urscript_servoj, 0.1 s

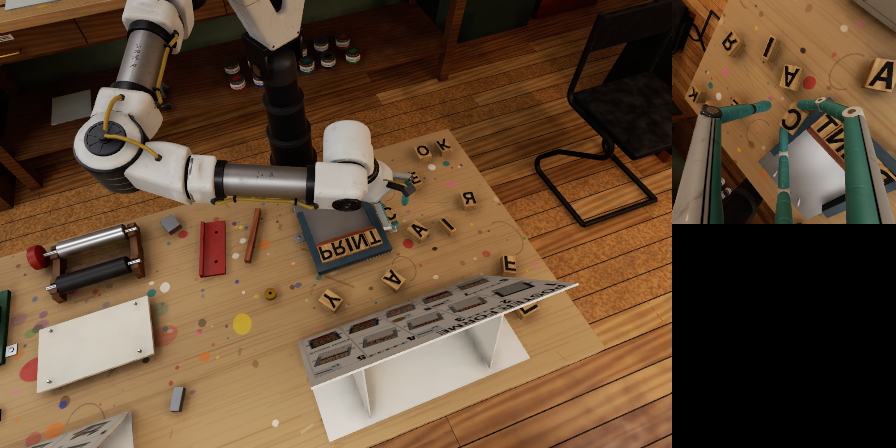R joints 70 54 -82 100 -91 62 -35, 515 -102 70, 10 40 -91, -21 -89 -42, 46, tips 0 -29 199, 26 15 199, -26 14 199. Torso joints 430. Base. Camera 821 -553 839, -41 36 -84, 70 72 -3
servoj([1.2160, 0.9385, -1.4385, 1.7461, -1.5835, 1.0809, -0.6025])
rq_move(188)
set_thumb([0.000, -0.029, 0.199])
set_index([0.026, 0.015, 0.199])
set_middle([-0.026, 0.014, 0.199])
set_torso([0.430])
set_base([0.000, 0.000, 0.0000])

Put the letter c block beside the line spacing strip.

servoj([1.1642, 1.1632, -1.4302, 1.9296, -1.5943, 1.0293, -0.5481])
rq_move(209)
set_index([0.021, 0.014, 0.199])
set_middle([-0.021, 0.014, 0.198])
set_base([0.000, 0.000, -0.0001])
